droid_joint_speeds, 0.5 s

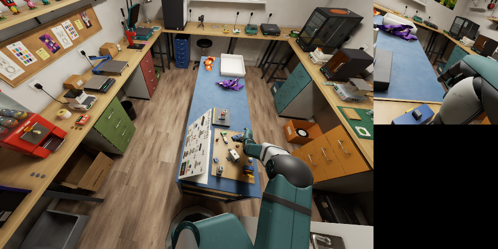R joints -55 66 85 -29 25, 445 606 894, 2 47 -88, 78 55 30, 67, tips 15 -9 123, 15 103 124, 6 43 74. Torso joints 743. Base. Head 77 55. Camera -44 244 1684, 13 56 -82, 98 -22 0

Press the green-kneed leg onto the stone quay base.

[0.04, 0.18, -0.03, -0.26, 0.98, 0.30, 0.000, 0.000, 0.000, 0.000, 0.000, 0.000, 0.000, 0.000, 0.000, 0.000, 0.000, 0.000, 0.000, 0.00, 0.00]
